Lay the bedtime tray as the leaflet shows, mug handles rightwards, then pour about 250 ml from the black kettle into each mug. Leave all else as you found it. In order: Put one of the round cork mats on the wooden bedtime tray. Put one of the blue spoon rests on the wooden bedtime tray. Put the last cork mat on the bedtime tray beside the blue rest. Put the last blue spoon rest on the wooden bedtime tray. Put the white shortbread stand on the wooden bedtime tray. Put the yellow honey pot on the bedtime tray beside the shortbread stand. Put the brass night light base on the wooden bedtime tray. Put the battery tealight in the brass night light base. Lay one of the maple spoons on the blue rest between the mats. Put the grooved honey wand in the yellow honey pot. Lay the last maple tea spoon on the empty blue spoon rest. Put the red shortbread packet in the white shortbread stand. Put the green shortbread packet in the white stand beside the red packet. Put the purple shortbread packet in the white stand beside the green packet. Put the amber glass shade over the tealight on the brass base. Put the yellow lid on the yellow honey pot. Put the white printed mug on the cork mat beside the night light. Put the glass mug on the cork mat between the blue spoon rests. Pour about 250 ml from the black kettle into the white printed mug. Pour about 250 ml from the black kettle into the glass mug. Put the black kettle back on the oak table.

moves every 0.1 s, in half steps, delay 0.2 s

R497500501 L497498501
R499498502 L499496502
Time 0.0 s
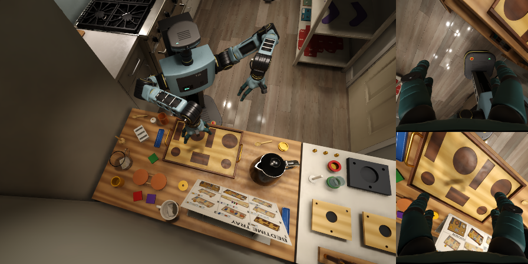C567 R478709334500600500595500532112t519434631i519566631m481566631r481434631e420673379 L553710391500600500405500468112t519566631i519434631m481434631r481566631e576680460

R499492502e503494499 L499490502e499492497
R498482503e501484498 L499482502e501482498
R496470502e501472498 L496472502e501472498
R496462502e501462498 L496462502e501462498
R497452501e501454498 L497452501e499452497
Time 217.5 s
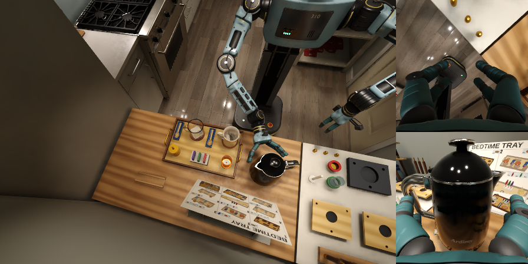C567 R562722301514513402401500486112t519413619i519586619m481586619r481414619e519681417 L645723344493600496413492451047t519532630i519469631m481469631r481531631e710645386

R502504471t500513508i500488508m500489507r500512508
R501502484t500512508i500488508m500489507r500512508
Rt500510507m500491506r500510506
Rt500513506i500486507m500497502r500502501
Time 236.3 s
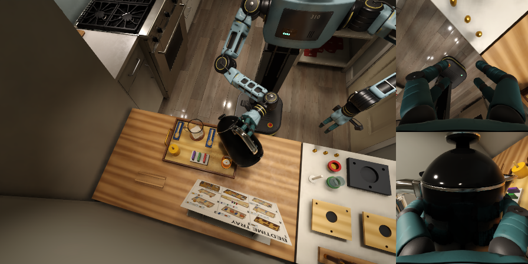C567 R517688325421510440470579553112t518435630i519571628m481575625r481428627e517687422 L645723344493600496413492451047t519532630i519469631m481469631r481531631e711645387

R398518517493526496500
R418530515495522497500
R431534513495520497500
R439538512495518497500
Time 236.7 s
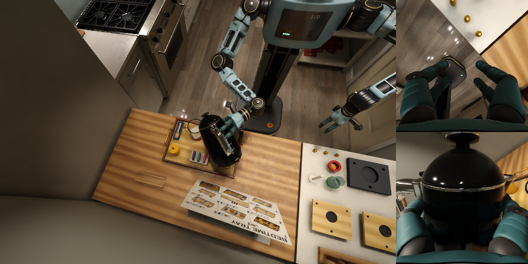C567 R498691327412510453479580557112t518435630i519571628m481575625r481428627e514686423 L644723344493600496413492451047t519532630i519469631m481469631r481531631e711645387

R444538510495516497500
R454534509494514499500
R467526508494510499500
R481514507
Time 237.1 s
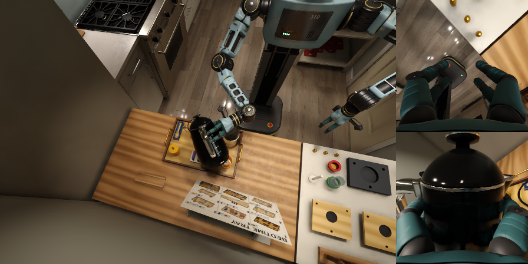C567 R488699328408510462485579559112t518435630i519571628m481575625r481428627e515686423 L644723344493600496413492451047t519532630i519469631m481469631r481531631e711645387

hold
hold
hold
hold
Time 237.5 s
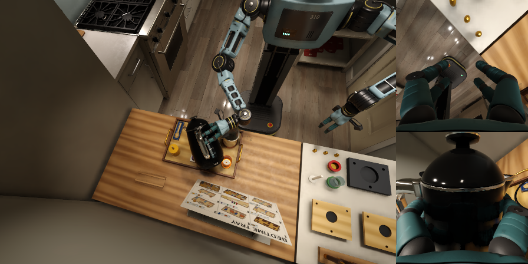C567 R485702328407510464486579559112t518435630i519571628m481575625r481428627e516686422 L644723344493600496413492451047t519532630i519469631m481469631r481531631e711645387

hold
hold
R504490505
hold
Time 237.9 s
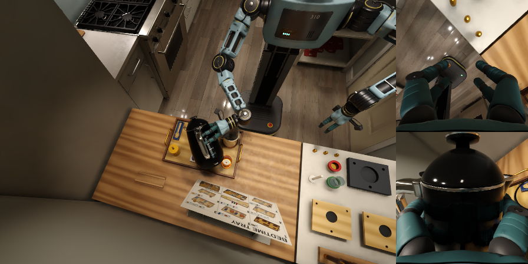C567 R485702328407510464486579559112t518435630i519571628m481575625r481428627e516686422 L644723344493600496413492451047t519532630i519469631m481469631r481531631e711645387

hold
hold
hold
hold
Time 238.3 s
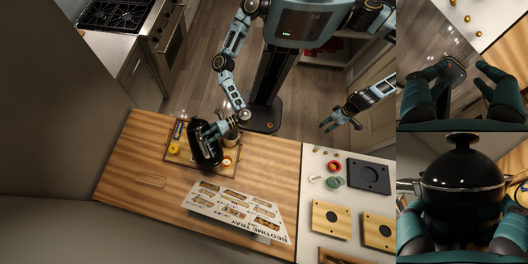C567 R485702328407510464486579559112t518435630i519571628m481575625r481428627e516686422 L644723344493600496413492451047t519532630i519469631m481469631r481531631e711645387

hold
hold
hold
R500494507486500496500
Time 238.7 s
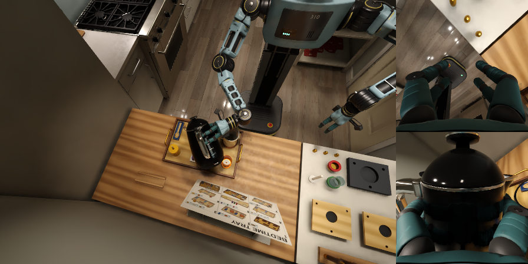C567 R485702328407510464486579559112t518435630i519571628m481575625r481428627e516686422 L644723344493600496413492451047t519532630i519469631m481469631r481531631e711645387

R496498510480500495500
R495502511474500493500
R497504512474502493500
R500504512474502493500
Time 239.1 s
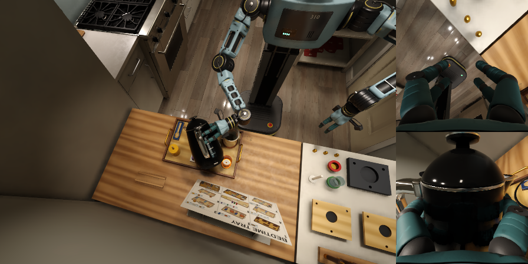C567 R484702329407510464487582556112t518435630i519571628m481575625r481428627e516687423 L644723344493600496413492451047t519532630i519469631m481469631r481531631e711645387

R502504513474500493500
R502504513474500493500
R500504514473500495500
R500504514473500495500
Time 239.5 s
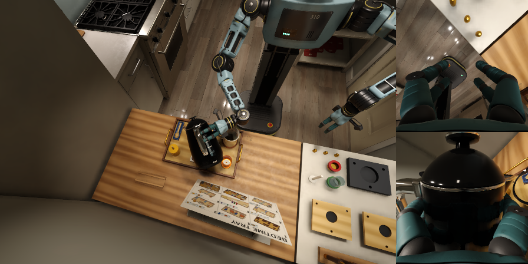C567 R484705330407508463490589545112t518435630i519571628m481575625r481428627e516688425 L644723344493600496413492451047t519532630i519469631m481469631r481531631e711645387

R500502514473500495500
R502498513475500494500
R503494511480500495500
hold
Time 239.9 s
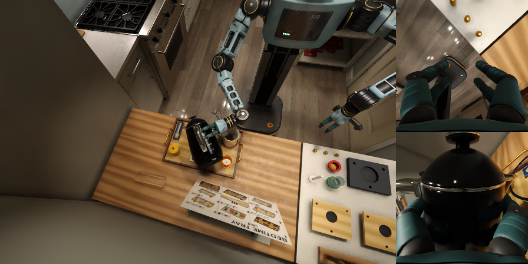C567 R483707332408506462492593535112t518435630i519571628m481575625r481428627e516689426 L644723344493600496413492451047t519532630i519469631m481469631r481531631e711645387

R503488507
R501488506491502499500
R501488506
R501488506489500498500
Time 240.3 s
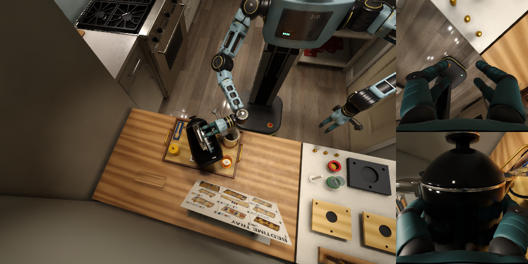C567 R483707332408505462493595531112t518435630i519571628m481575625r481428627e515690427 L644723344493600496413492451047t519532630i519469631m481469631r481531631e711645387

R504488505489500498500
R503488507489500498500
R503490507489500498500
R503490507
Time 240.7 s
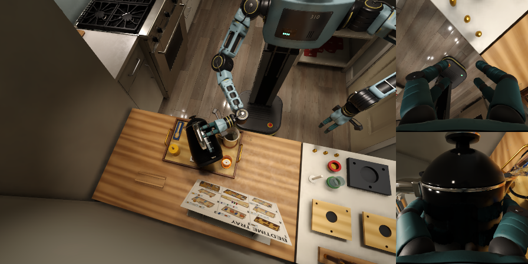C567 R483707332407505463493595530112t518435630i519571628m481575625r481428627e515690427 L644723344493600496413492451047t519532630i519469631m481469631r481531631e711645387

hold
hold
R503488507490500496500
hold
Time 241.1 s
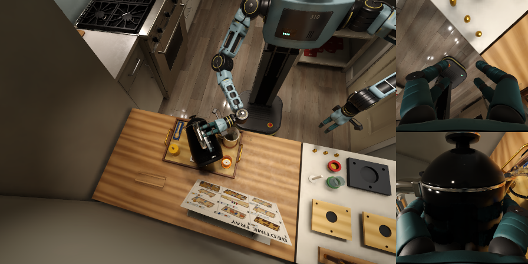C567 R483707333407504462493596529112t518435630i519571628m481575625r481428627e515690427 L644723344493600496413492451047t519532630i519469631m481469631r481531631e711645387

R501488506489500498500
hold
R501490506489500498500
hold
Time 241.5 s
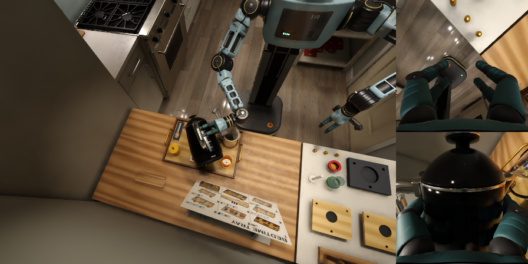C567 R483706333408504462493596527112t518435630i519571628m481575625r481428627e515690427 L644723344493600496413492451047t519532630i519469631m481469631r481531631e711645387

hold
hold
R504490505489500498500
R503490507
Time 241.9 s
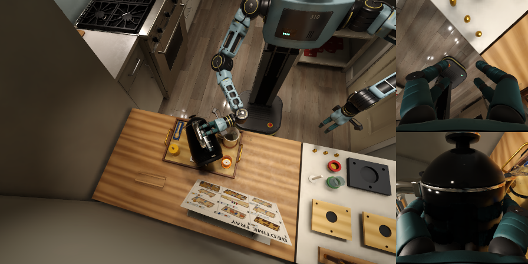C567 R483706333408504462494596526112t518435630i519571628m481575625r481428627e515690427 L644723344493600496413492451047t519532630i519469631m481469631r481531631e711645387

hold
R503488507
R503488507492500497500
R503488507490500496500
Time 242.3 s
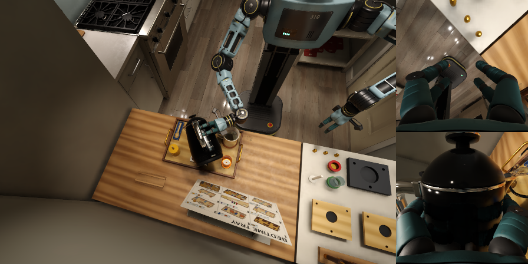C567 R483706333408504462494597525112t518435630i519571628m481575625r481428627e515690428 L644723344493600496413492451047t519532630i519469631m481469631r481531631e711645387

hold
hold
R502490504489500498500
hold
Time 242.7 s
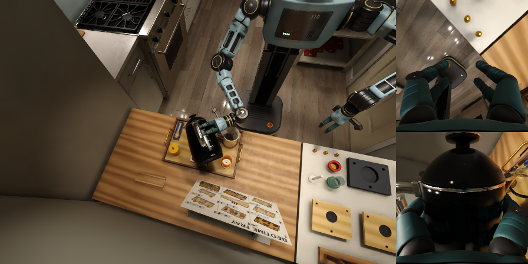C567 R483706333408504462494597524112t518435630i519571628m481575625r481428627e515691428 L644723344493600496413492451047t519532630i519469631m481469631r481531631e711645387

R503490507
hold
R503490507490500496500
hold
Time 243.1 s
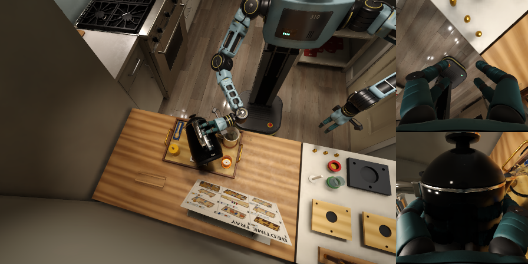C567 R483706333408504462494597523112t518435630i519571628m481575625r481428627e515691428 L644723344493600496413492451047t519532630i519469631m481469631r481531631e711645387

R501490506489500498500
hold
hold
hold
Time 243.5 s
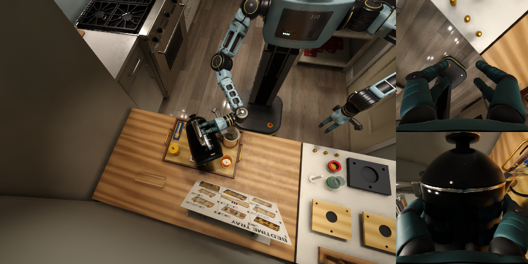C567 R483706334408503462495598521112t518435630i519571628m481575625r481428627e514691428 L644723344493600496413492451047t519532630i519469631m481469631r481531631e711645387

hold
hold
R504488505
R506486506
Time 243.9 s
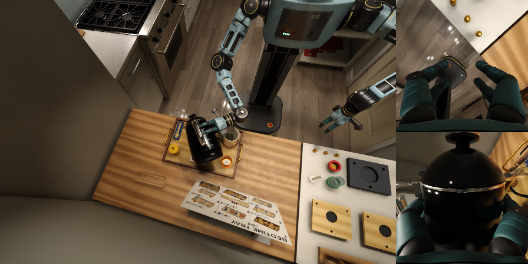C567 R483706334408503462495598521112t518435630i519571628m481575625r481428627e514691428 L644723344493600496413492451047t519532630i519469631m481469631r481531631e711645387

hold
hold
hold
hold
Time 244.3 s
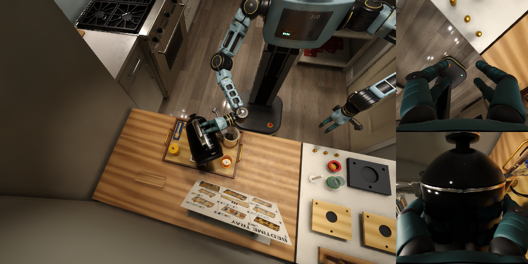C567 R483705334408503462495598521112t518435630i519571628m481575625r481428627e514691429 L644723344493600496413492451047t519532630i519469631m481469631r481531631e711645387

hold
hold
hold
hold
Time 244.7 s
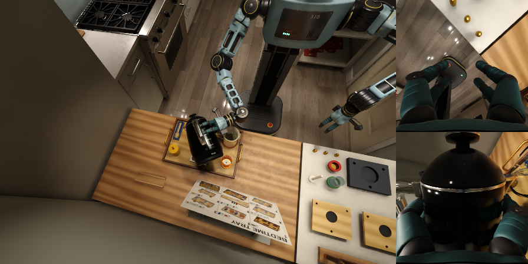C567 R483705334408503462495598521112t518435630i519571628m481575625r481428627e514691429 L644723344493600496413492451047t519532630i519469631m481469631r481531631e711645387

hold
hold
hold
hold
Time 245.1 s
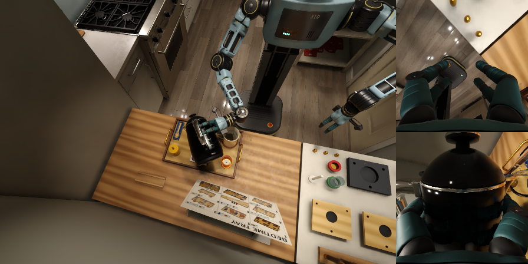C567 R483705334408503462495598521112t518435630i519571628m481575625r481428627e514691429 L644723344493600496413492451047t519532630i519469631m481469631r481531631e711645387

hold
hold
R502492504494500499500
R503494502500500500500
